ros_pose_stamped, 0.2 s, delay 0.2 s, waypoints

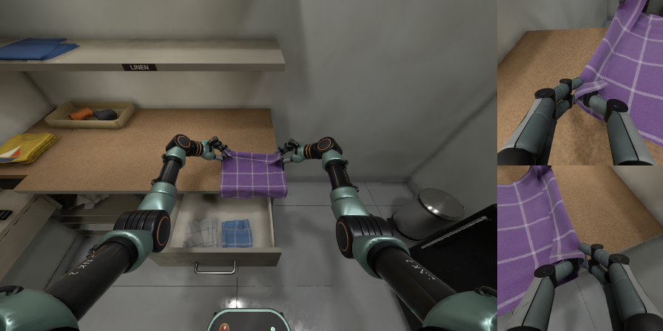R 734 -139 868, 50 62 -60, 86 -36 34, 0, tips 0 0 144, 12 6 147, -12 2 147. L 746 102 872, 51 -62 -60, -86 -36 -35, 0, tips 0 2 145, 12 -3 148, -12 -1 145. Base. Head 0 48. Camera 134 0 1465, 67 0 -75, 0 -100 0
right_pose: {position: {x: 0.7344, y: -0.1387, z: 0.8679}, orientation: {x: -0.702, y: -0.555, z: -0.435, w: 0.098}}
right_gripper: {position: 0.0000}
right_thumb: {thumb_x: 0.0000, thumb_y: 0.0005, thumb_z: 0.1442}
right_index: {index_x: 0.0115, index_y: 0.0060, index_z: 0.1471}
right_middle: {middle_x: -0.0115, middle_y: 0.0023, middle_z: 0.1467}
left_pose: {position: {x: 0.7463, y: 0.1019, z: 0.8718}, orientation: {x: 0.701, y: -0.555, z: 0.437, w: 0.096}}
left_gripper: {position: 0.0000}
left_thumb: {thumb_x: 0.0000, thumb_y: 0.0019, thumb_z: 0.1445}
left_index: {index_x: 0.0115, index_y: -0.0034, index_z: 0.1483}
left_middle: {middle_x: -0.0115, middle_y: -0.0006, middle_z: 0.1453}
base: {forward: 0.0000, left: 0.0000, turn_left: 0.000}
head: {pan: -0.001, tilt: 0.837}

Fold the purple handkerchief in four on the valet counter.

right_pose: {position: {x: 0.7348, y: -0.1389, z: 0.8683}, orientation: {x: -0.702, y: -0.554, z: -0.437, w: 0.096}}
right_gripper: {position: 0.0002}
right_thumb: {thumb_x: 0.0000, thumb_y: 0.0235, thumb_z: 0.1292}
right_index: {index_x: 0.0115, index_y: -0.0157, index_z: 0.1357}
right_middle: {middle_x: -0.0115, middle_y: -0.0172, middle_z: 0.1350}
left_pose: {position: {x: 0.7459, y: 0.1028, z: 0.8712}, orientation: {x: 0.701, y: -0.555, z: 0.437, w: 0.096}}
left_thumb: {thumb_x: 0.0000, thumb_y: -0.0218, thumb_z: 0.1290}
left_index: {index_x: 0.0115, index_y: 0.0198, index_z: 0.1344}
left_middle: {middle_x: -0.0115, middle_y: 0.0162, middle_z: 0.1361}
base: {forward: 0.0000, left: -0.0001, turn_left: 0.000}
